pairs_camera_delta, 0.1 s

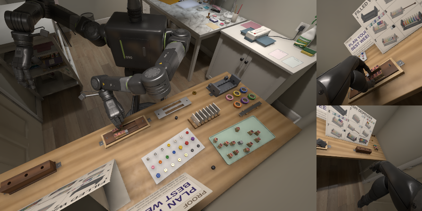R -548 -131 657, 0 59 81, -15 80 -58, 96, tips 15 -12 123, 21 106 124, 4 106 125, -13 107 122, -28 104 102. L -207 98 716, 14 76 63, -48 -50 72, 10, tips 15 -29 124, 15 -65 125, 6 -43 73, -10 -41 65, -21 -39 59. Base. Camera 694, 0 -59 -81

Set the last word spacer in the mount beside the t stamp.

R: position x=+0 y=+0 z=+0 thumb thumb_x=+0 thumb_y=+0 thumb_z=+0 index index_x=+0 index_y=+0 index_z=+0 ring ring_x=+0 ring_y=+0 ring_z=+0 | L: position x=-1 y=-2 z=-2 grip=+1 thumb thumb_x=+0 thumb_y=+0 thumb_z=+0 index index_x=+0 index_y=+0 index_z=+0 middle middle_x=+0 middle_y=-1 middle_z=+1 ring ring_x=+0 ring_y=+0 ring_z=+0 little little_x=+1 little_y=+0 little_z=+0 | base forward=+0 left=+0 turn_left=+0.0
